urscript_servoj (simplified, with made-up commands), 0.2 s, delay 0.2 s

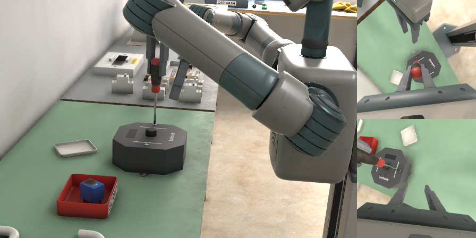R joints 102 79 -79 140 -75 78 57, 417 -294 976, 24 33 -91, 15 -94 -31, 58. L joints 120 -6 -88 84 -60 92 -25, 460 -179 1085, 0 0 -100, -90 44 0, 28. Torso joints 588. Base. Camera 277 1380 1512, 7 -94 -34, -99 -9 5
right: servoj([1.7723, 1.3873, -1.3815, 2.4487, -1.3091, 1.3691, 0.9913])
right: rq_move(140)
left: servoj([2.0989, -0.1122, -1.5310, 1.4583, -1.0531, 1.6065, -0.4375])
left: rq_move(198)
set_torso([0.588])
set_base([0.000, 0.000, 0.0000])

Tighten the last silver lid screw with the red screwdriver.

right: servoj([1.7721, 1.3869, -1.3816, 2.4471, -1.3086, 1.3694, 0.9902])
left: servoj([2.0626, -0.1083, -1.4938, 1.4665, -1.0912, 1.6293, -0.6702])
left: rq_move(255)
set_base([0.000, 0.000, -0.0001])
